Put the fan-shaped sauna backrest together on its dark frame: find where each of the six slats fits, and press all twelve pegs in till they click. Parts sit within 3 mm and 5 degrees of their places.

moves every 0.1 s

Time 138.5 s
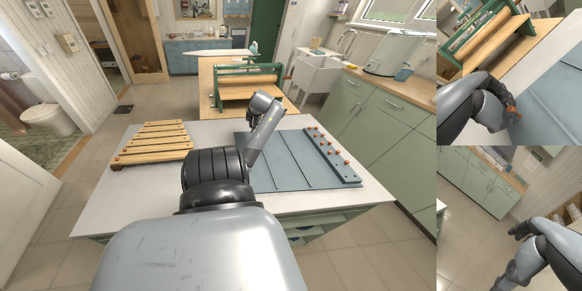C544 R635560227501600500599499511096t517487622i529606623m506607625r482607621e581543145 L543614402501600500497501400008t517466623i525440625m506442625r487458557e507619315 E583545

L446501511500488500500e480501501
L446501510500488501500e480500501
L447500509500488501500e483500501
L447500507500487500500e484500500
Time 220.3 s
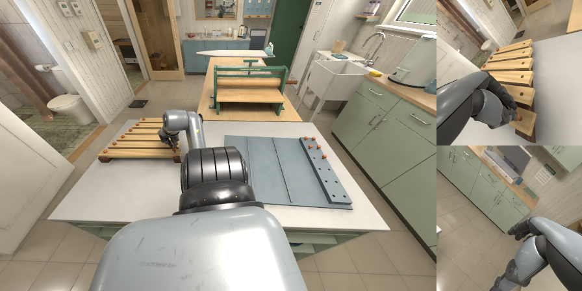C544 R635560227501600500599499511096t517487622i529606623m506607625r482607621e581543145 L446621376501600500574500432000t517460624i524447625m506448625r487460566e493625293 E583545

L500508500t500497499i500503499m500502499
L500510500t501490497i499506498m500505498r500500498
L500510499t502485494i499509496m500507496r500500497e508500496
L500511500t501493498i500505499m500502500e512500498
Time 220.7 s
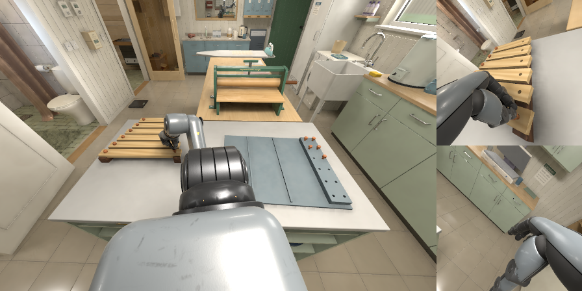C544 R635561227501600500599499511096t517487622i529606623m506607625r482607621e581543146 L446625376501600501574500432000t517458623i524449625m506451623r487459564e495626292 E583545

L500513500r500500497e512500498
L500516501t501493498i500505498m500502500r500500497e512501497
L499518501e512501496
L499517501t501494498i500504498m500501500r500499499e512500497
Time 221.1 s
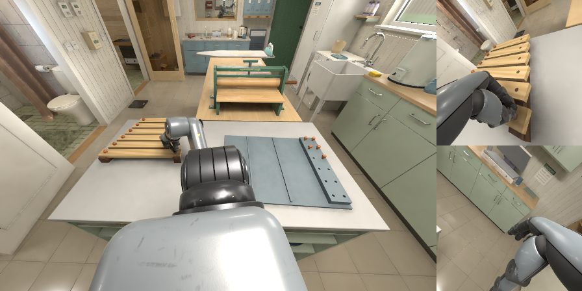C544 R635561227501600500599499511096t517487622i529606623m506607625r482607621e581543146 L446628376500600501574501432000t517459623i524449625m506452623r487459561e500626292 E583545

L500514500499500500500e512500498
L500515500t501492498e509500497
hold
Lt501491497i500506498m500502499
Lt501490496m500503499r500500499
